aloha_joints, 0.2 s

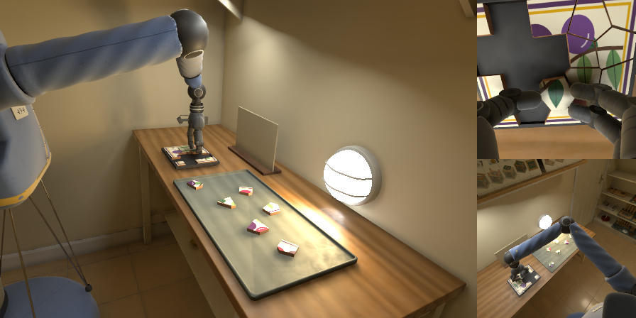R joints 108 -1 -110 89 -70 18 89, 724 210 37, 1 0 -100, -3 100 0, 35, tips 0 -31 159, 15 26 160, -15 27 160. Torso joints 515. Base. Camera 472 -1062 519, 32 87 -37, 95 -31 7
[1.887, -0.021, -1.924, 1.554, -1.220, 0.311, 1.547, 0.23, 0.000, -0.031, 0.159, 0.015, 0.026, 0.160, -0.015, 0.027, 0.160, 0.515, 0.000, 0.000, 0.000]

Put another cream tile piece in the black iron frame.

[1.879, -0.021, -1.928, 1.554, -1.216, 0.303, 1.546, 0.13, 0.000, -0.025, 0.157, 0.015, 0.021, 0.159, -0.015, 0.022, 0.159, 0.515, 0.000, 0.000, 0.000]
